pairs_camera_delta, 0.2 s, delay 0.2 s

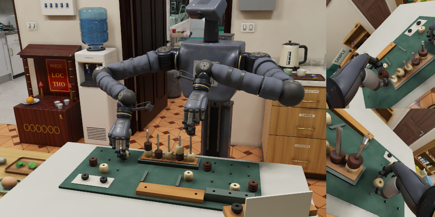R -154 177 1247, 2 94 35, -24 34 -91, 27, tips 15 24 125, 24 66 126, 6 67 125, -10 40 66, -22 39 59. L 103 69 1145, 1 94 35, 40 -32 86, 25, tips 15 -25 124, 24 -65 125, 7 -65 126, -10 -43 56, -22 -42 51. Base. Camera 630, -2 -94 -35

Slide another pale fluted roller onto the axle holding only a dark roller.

R: position x=+1 y=-7 z=-3 grip=-17 thumb thumb_x=+1 thumb_y=+15 thumb_z=-4 index index_x=-1 index_y=-8 index_z=-2 middle middle_x=-1 middle_y=-7 middle_z=-2 ring ring_x=+0 ring_y=+0 ring_z=-5 little little_x=+2 little_y=+0 little_z=-4 | L: position x=+0 y=+5 z=+2 grip=-15 thumb thumb_x=+0 thumb_y=-13 thumb_z=-3 index index_x=-1 index_y=+5 index_z=-1 middle middle_x=+0 middle_y=+8 middle_z=-3 ring ring_x=+0 ring_y=+1 ring_z=+0 little little_x=+0 little_y=+0 little_z=+0 | base forward=+0 left=+0 turn_left=+0.0
